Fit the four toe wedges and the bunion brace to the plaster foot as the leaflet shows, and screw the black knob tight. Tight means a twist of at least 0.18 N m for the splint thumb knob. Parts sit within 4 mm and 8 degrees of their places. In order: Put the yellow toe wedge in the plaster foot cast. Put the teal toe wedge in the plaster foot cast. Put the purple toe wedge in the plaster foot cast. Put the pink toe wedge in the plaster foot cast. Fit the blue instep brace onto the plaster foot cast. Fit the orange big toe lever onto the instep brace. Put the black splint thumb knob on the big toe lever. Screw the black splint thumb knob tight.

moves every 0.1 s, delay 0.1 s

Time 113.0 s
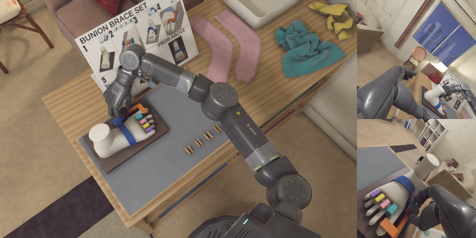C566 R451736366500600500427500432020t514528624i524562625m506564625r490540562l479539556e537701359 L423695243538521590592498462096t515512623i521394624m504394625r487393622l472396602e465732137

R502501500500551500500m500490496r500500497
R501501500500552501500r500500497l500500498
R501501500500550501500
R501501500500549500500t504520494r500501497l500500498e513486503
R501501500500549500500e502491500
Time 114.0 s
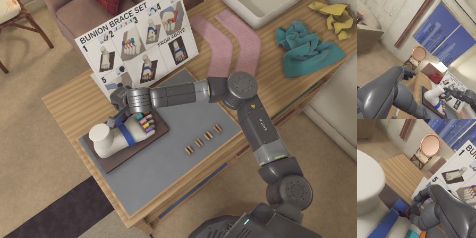C566 R451736367499600499445500583020t514528624i524562625m506564625r490542557l478541552e543695362 L423696243538521590592498462096t515512623i521394624m504394625r487393622l472396602e465732137

R501501500500560499500
R501501500501560499500e449494468
R501501499501559499500
R502501499500550499500e455493464
R502501499500539499500t504518495i498490497m500492497r500501500
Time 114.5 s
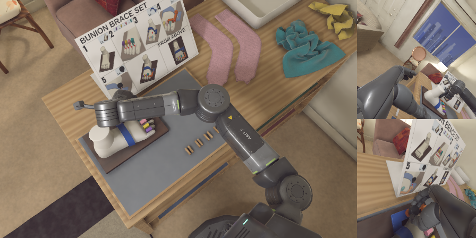C566 R451736367499600500535500594020t514528624i524562625m506564625r490542556l478542551e521693348 L423696243538521590592498462096t515512623i521394624m504394625r487393622l472396602e465732137

R502500499500522499500t502508498i499495499m500496499e479494479
Rt499500500i500501500m500501500r500499500
R501500500499500499500t500499500r500499500
R501500500499496500500t500498500i500502500m500502500
R501499499499489500500t500498500i500502500m500502500
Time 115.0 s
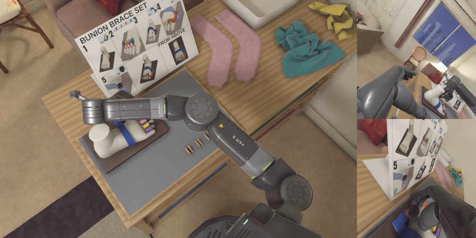C566 R451737367500600500551500586024t514526624i524564626m506566625r490542556l478542551e517691343 L423696243538521590592498462096t515512623i521394624m504394625r487393622l472396602e465732137

R502498499500481500500t500496500i500504500m500504500
R502497500500468500500t501495500i500508500m500506500r500500503l500498504
R502498501500455500500t501497500r500499503l500499503e537496529
R502499501499446500500i500504500m500503500r500499507l501498506
R502500500500443500500e546499529
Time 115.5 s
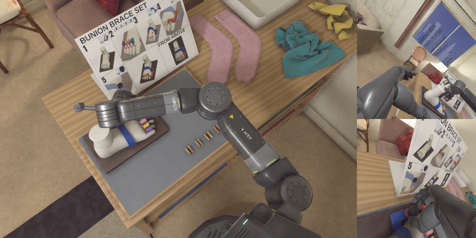C566 R451736367500600500496500600036t515522624i524572626m506572625r490541560l478540554e531689354 L423696243538521590592498462096t515512623i521394624m504394625r487393622l472396602e465732137

R501499500500442500500l500500503
R501499500500442500500r500500502l500500502
R501499500499443500500r500500502l500500502
R501499500499444501500e532510513
R501498501499446501500r500500502
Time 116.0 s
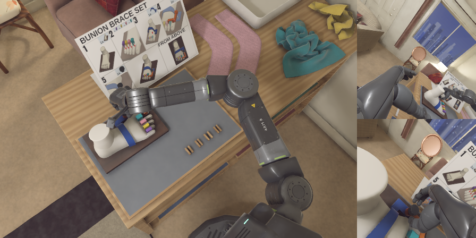C566 R451736366501600500416501555036t515522624i524572626m506572625r490541565l478539559e550693364 L423695243538521590592498462096t515512623i521394624m504394625r487393622l472396602e465732137

R501499501499449501500
R500499501499451501500
R500499501499452501500
R500498501500452501500
R501499500500450500500
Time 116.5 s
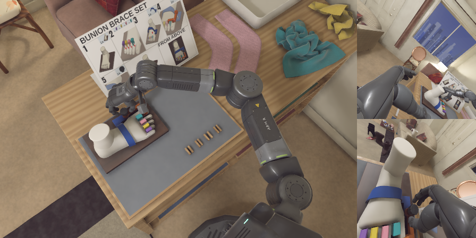C566 R451736367500600500403501476036t515522624i524572626m506572625r490541566l478539559e550699364 L423695243538521590592498462096t515512623i521394624m504394625r487393622l472396602e465732137

R501499499500447500500i500498499m500499500
R501500499499452500500t500504500i500494499m500495500
R500499499500463501500i500495500
R501499499500477500500m500495500
Rt500503500i500496500m500495500
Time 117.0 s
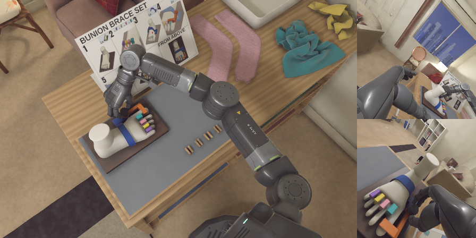C566 R450736367500600500440500420027t515525624i524567625m506567625r490541566l478539559e531700355 L423696243538521590592498462096t515512623i521394624m504394625r487393622l472396602e465732137

Rt500503500i500495500m500495500
Ri500495500m500495500
Rt500499500i500501500m500495500
Rt500503499i499498499m500499499
Rt501512497i499494498m500496498r500500498l500500499
Rt501517496i499492498m500495497r500500497l501500497
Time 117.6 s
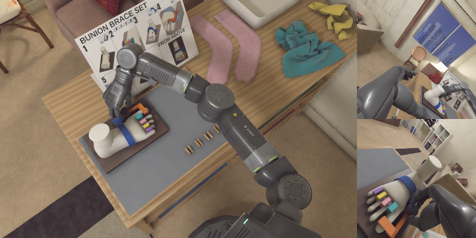C566 R451736366500600500441500419022t515526624i524564625m506562625r490541566l478539559e529699354 L423696243538521590592498462096t515512623i521394624m504394625r487393622l472396602e465732137

R502499500500503501500t502520495i499491498m500492497
R501500499500511501500t502523493i498489497m499490496r500500497
R501501499500523500500i498488496r500500497l500500498
R501501500500538500500t503524492i498486495m499488495l500500498
R501501500500549500500t504526491i498486495m500487495r500500497l500500498
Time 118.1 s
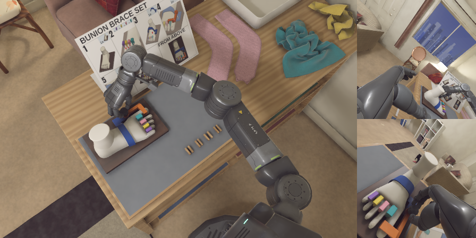C566 R450736366500600500422501438019t514528624i524563625m506562625r490541561l479540555e539701360 L423695243538521590592498462096t515512623i521394624m504394625r487393622l472396602e465732137

R501501500500553500500t504529489i497485495m500486494l500501498e542496517
R501501500500551501500t505533487i497483494m499484493r500500497l500501498
R501501500500550501500l500501498
R501501500500549500500r499501498l500501498
R501501500500550500500m500485493e495495498
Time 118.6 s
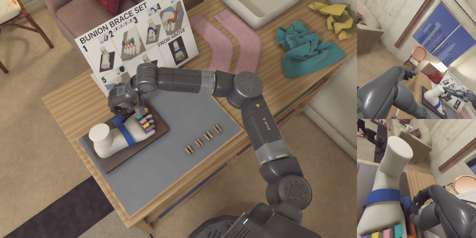C566 R451736367500600500401500517018t514528624i525562625m505561625r490541558l478541552e553698365 L423695243538521590592498462096t515512623i521394624m504394625r487393622l472396602e464732137

R501501500500554500500
R501501500500557500500r500501499l500501499
R501501500501559499500
R501501500501560499500e455490480
R501501500501561499500
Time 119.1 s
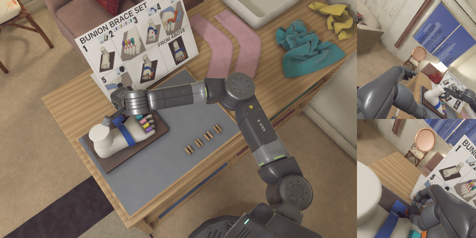C566 R451736367499600499454500589018t514528624i525562625m505561625r490542556l478542551e541695361 L423696243538521590592498462096t515512623i521394624m504394625r487393622l472396602e465732137

R501501501501560499500e450492470
R501501501500560499500
R501501500500555499500e451497463
R502501499500544499500e461496467
R502500499501529499500t504521493i498490496m501491496r500501500e474493475
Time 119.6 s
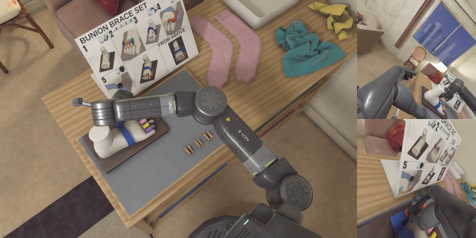C566 R451737367499600500541500591018t513528624i525562625m505561625r490542556l478542551e520692346 L423696243538521590592498462096t515512623i521394624m504394625r487393622l472396602e465732137

Rt501503499i500498499m500498499r500501500
R502500500500503499500t500499500i500501500m500501500r500499500
R502500500499498499500t500498500i500501500m499501500r500499500
R502500500499493500500t500499500i500502500m500502500
R501499500500485500500t500498500i500503500m500502500
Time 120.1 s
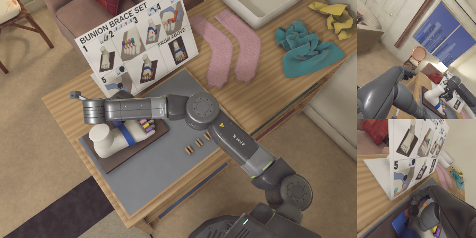C566 R451737367500600500548500587023t513525624i525564625m505563625r490542556l478542551e518691344 L423696243538521590592498462096t515512623i521394624m504394625r487393622l472396602e465732137

R501499500500474500500t501494500i500509500m500508500r500499502l500499502
R501499500500460500500i499508500m501508500r500499503l500499503e531494525
R502499500499449500500t501497500i499505500r500499507l501498506
R502499500500443500500t501500500l501499503
R501499500500442500500
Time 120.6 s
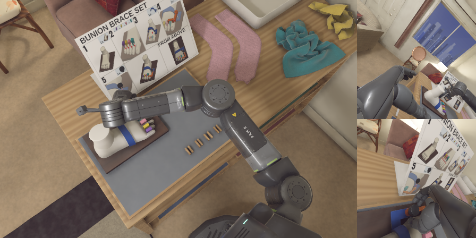C566 R451737367500600500484500599037t514521624i524572625m506572625r490540562l479540556e534689356 L423695243538521590592498462096t515512623i521394624m504394625r487393622l472396602e465732137

R501499500500442500500t501501500r500500502l500500502e544505523
R501499500499443500500r500500502
R501499500499443501500r500500502
R501499500499446501500r500500502l500500502
R501498501499449501500e515511506
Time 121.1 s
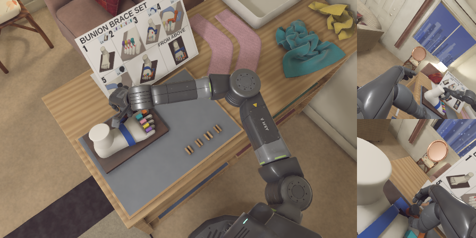C566 R451737366501600500411501545036t515521624i524572625m506572625r490540565l478540558e551694365 L423695243538521590592498462096t515512623i521394624m504394625r487393622l472396602e465732137

R500498501499451501500
R500498501499451501500l500499501
R500499500500451501500l501499501
R500499500500448501500
R500499499500445500500
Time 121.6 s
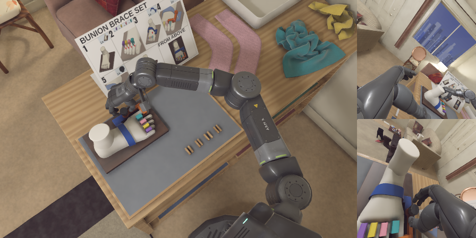C566 R451737367500600501406501466036t515521624i524572625m506572625r490540566l479539560e548700364 L423695243538521590592498462096t515512623i521394624m504394625r487393622l472396602e464732137

R501499499500449500500t500504500i500495500m500495500
R501499498500459501500
R502499499500474500500t500504500
R502499499500487500500t500503500i500495500m500495500
Rt500503500m500495500
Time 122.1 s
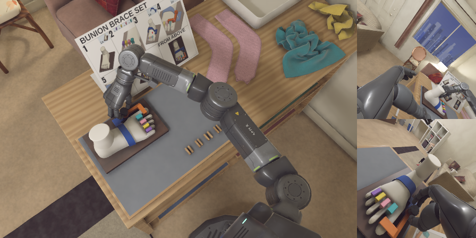C566 R451737366500600500441500419026t515525624i524566625m506567625r490540566l479539560e531700355 L423695243538521590592498462096t515512623i521394624m504394625r487393622l472396602e465732137

Rt500503500i500495500m500495500
Rt500499500i500495500m501500500
R501499501500502500500t500507499i499497499m500497499l500500499
R501499501500510500500t502520494i498492497m500491496r500500497l500500498
R501500500500520500500t503530489i497488495m499486494l500500497
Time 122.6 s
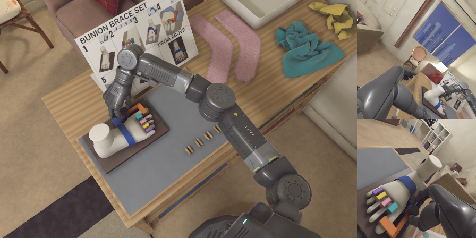C566 R450737366500600500438500422021t515527624i524563625m506564625r490540566l479539559e532700356 L423696243538521590592498462096t515512623i521394624m504394625r487393622l472396602e465732137

R502500500500532500500t503523492i498490496m499489495r500500497
R502500500500540500500t503523493i498489497m499488495r500500497l501500497
R502499500500545500500t503524492i498488496m500487495r500500497
R501499500500546500500t503527490i498486495m500485494r500500497l501501498e532493511
R501500500500546501500t503530488i498484494m500484493r500500497l500500498
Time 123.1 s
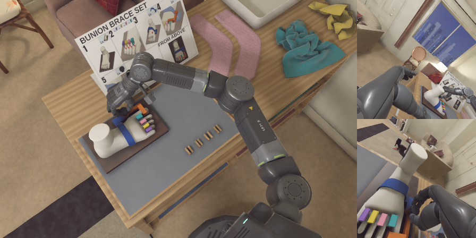C566 R451737367501600500403501474020t515528624i524562625m506563625r491540561l479539555e549701364 L423695243538521590592498462096t515512623i521394624m504394625r487393622l472396602e465732137

R501500500500545501500t503532487m499483492l500500498
R501500500500544501500r500501497l500500498
R500499500499541500500l500501498
R500499501500537500500e492489497
R501499501500532500500t504531487r499501499
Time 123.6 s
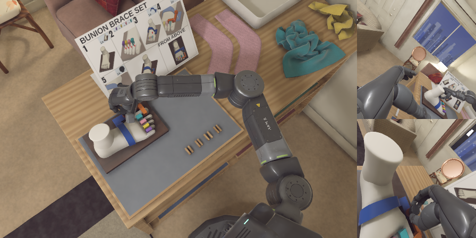C566 R450737366500600500409500541019t515529624i525561625m505563625r491541557l479540552e552696365 L423696243538521590592498462096t515512623i521394624m504394625r487393622l472396602e465732137

R501499501500528500500
R501500500500526500500r499501499l500501499
R501499500500525500500t503524491i497489496m500486494r500501499
R501499500500524500500t503524492m500487495
R501499501500524500500t503527490i497487496m500485494r500502499
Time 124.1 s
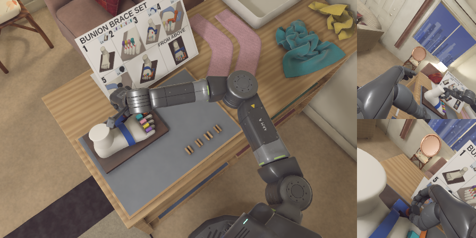C566 R451737367500600500435500576019t515528624i524562625m505563625r490542556l478541551e546694363 L423695243538521590592498462096t515512623i521394624m504394625r487393622l472396602e464732137

R501499500500524500500t503522493i498490497m500488495e481494491
R501500500500524500500
R502500500500523500500
R502500500500523500500t503524491i498489496m500487494
R501499500500523500500t504528490i498487495m500485493
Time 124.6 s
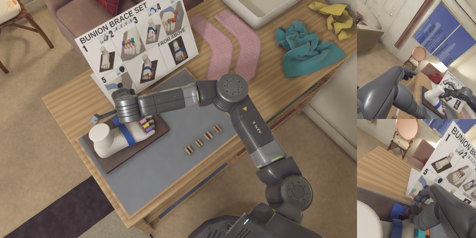C566 R451737367499600500469500595019t514528624i524562625m505564625r490543556l478542551e538692359 L423696243538521590592498462096t515512623i521394624m504394625r487393622l472396602e465732137

R501499500500522499500t504530488i497486494m500484492
R502499500500522500500t505532487i497486494m500483492
R502499500500521500500t506532487i497486495
R502499499500521500500m499482492e481498487
R502500499500521500500
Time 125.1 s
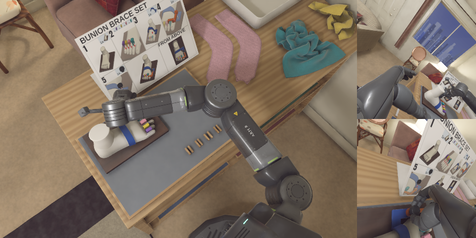C566 R451737367500600500504500600019t512529624i524561625m507564625r490543556l478542551e529692353 L423695243538521590592498462096t515512623i521394624m504394625r487393622l472396602e465732137

R502499499500521500500t509531487
R502500500500520500500
R502500500500520500500
R502500499500518500500
R502500499499517500500t511531487m498481491e484497486
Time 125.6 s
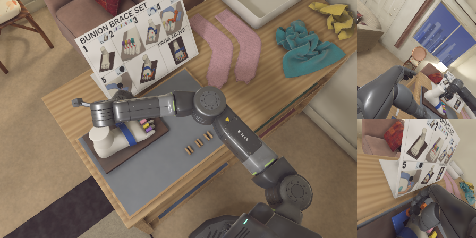C566 R451737367499600501536499593019t511529623i524560625m507565626r490543556l478542551e521693347 L423696243538521590592498462096t515512623i521394624m504394625r487393622l472396602e465732137

R502500499499515500500
R502499499500514500500e487495487
R502499499500512500500
R502499499500509500500t512530487
R502500499499505500500
